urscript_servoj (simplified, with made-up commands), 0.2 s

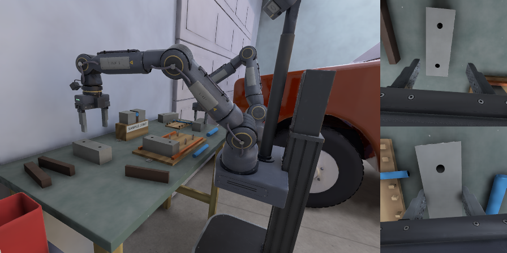R joints -16 18 -16 113 -19 52 98, 402 -223 869, 0 0 -100, -100 -10 0, 56. L joints 16 39 -1 51 -18 85 -16, 565 428 949, -1 -1 -100, -1 -100 1, 78. Torso joints 424. Base. Camera -53 894 1167, 41 -87 -27, -89 -44 7
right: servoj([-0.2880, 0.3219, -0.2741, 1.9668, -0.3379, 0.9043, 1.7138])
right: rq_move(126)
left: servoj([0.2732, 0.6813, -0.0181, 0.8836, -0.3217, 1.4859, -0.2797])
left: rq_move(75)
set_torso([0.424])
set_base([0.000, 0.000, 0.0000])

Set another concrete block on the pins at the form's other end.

right: servoj([-0.2883, 0.3209, -0.2741, 1.9675, -0.3380, 0.9043, 1.7143])
right: rq_move(151)
left: servoj([0.2923, 0.7365, -0.0198, 0.8099, -0.3203, 1.4903, -0.3033])
set_base([0.000, 0.000, -0.0001])
